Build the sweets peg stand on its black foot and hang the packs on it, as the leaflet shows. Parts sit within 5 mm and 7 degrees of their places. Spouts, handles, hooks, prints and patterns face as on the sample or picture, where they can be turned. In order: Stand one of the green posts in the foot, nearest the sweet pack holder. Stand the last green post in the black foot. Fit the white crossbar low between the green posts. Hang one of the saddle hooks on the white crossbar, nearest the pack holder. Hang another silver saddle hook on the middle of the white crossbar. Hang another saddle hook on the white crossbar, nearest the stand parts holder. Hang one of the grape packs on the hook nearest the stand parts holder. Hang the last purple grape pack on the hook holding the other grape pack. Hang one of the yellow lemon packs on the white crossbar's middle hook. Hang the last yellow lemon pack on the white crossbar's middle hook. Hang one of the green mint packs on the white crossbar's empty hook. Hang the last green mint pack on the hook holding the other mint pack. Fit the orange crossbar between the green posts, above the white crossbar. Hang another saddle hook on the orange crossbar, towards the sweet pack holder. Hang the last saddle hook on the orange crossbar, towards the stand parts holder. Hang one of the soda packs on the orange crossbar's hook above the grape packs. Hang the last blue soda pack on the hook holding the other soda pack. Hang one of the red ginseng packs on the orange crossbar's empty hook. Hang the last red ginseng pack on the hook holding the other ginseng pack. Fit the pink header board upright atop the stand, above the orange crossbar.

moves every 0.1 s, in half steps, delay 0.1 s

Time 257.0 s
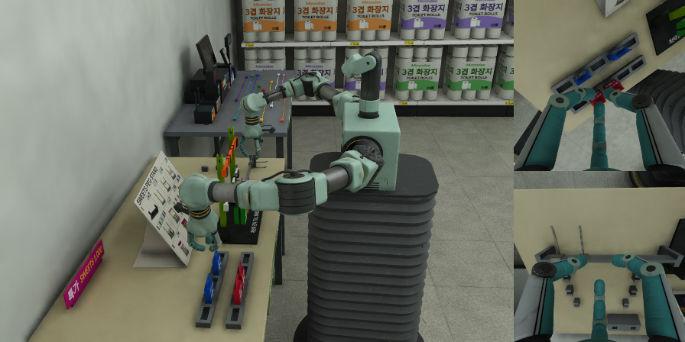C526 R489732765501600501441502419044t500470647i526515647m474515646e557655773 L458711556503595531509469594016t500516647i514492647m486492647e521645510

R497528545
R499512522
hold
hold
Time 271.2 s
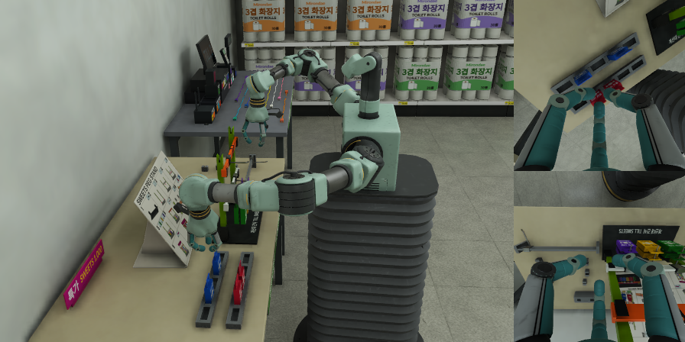C526 R496698720497600500443498418045t500470646i526515647m474515646e553631765 L458711556503595531509468594016t500516647i514492647m486492647e521646510

R512572611
R508572611501502498500
R505572611
R501572611
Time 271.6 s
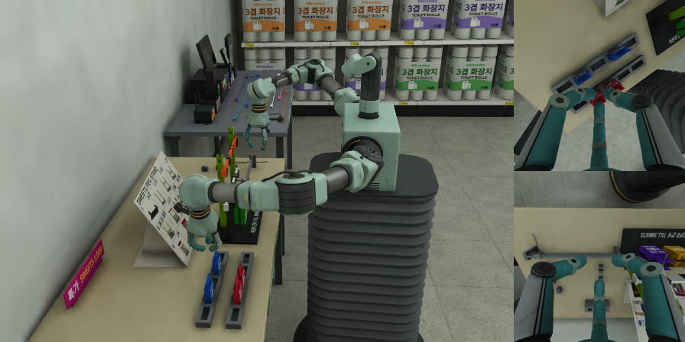C526 R497710739499600499442499418045t500470646i526515647m474515646e560642772 L458711556503595531509469594016t500516647i514492647m486492647e521646510

R498570612
R493570612
R491568612e503534506
R488566613501500498500e490532501
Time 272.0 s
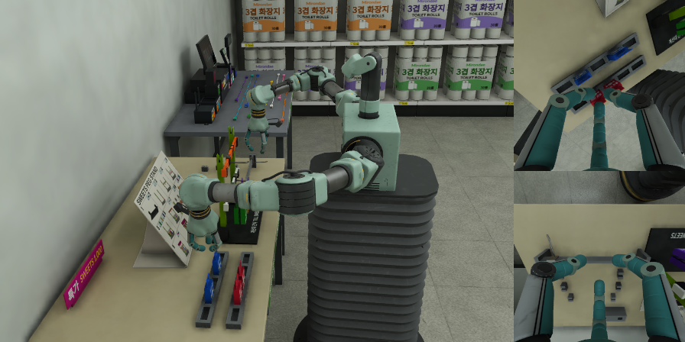C526 R496723757499600499442499418045t500470646i526515647m474515646e564651775 L458711556503595531509469594016t500516647i514492647m486492647e521645510

R485562614
R484560616
R483556610
R481548600502502501500
